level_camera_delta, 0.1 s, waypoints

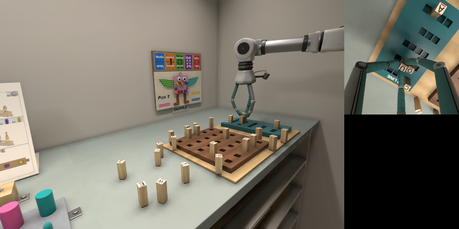R 332 189 748, 6 100 5, -77 8 -63, 14, tips 0 -12 198, 13 6 199, -12 6 199. Base. Camera 258, -1 23 97, 100 5 0

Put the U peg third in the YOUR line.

R500510500499500500486t500500500i496499499m504499499 B500500500
